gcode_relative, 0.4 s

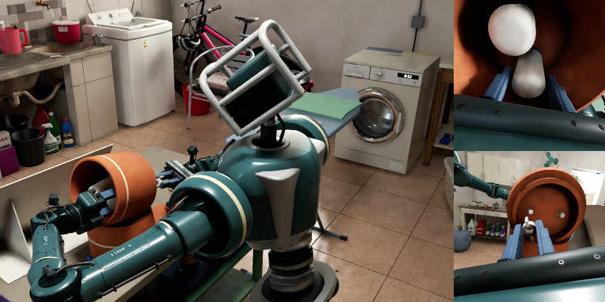R 395 -23 203, -1 97 24, 94 -8 34, 22. L 390 157 230, -7 -99 -10, -45 -6 89, 60. Base. Camera -447 901 865, 50 -76 -41, -84 -55 0

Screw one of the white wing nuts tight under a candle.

T1 G91 G1 X0.0 Y0.0 Z0.0 A0.0 B0.0 C0.0 S11.8
T2 G91 G1 X-0.2 Y-3.9 Z-1.1 A-0.1 B0.1 C-0.2 S45.7
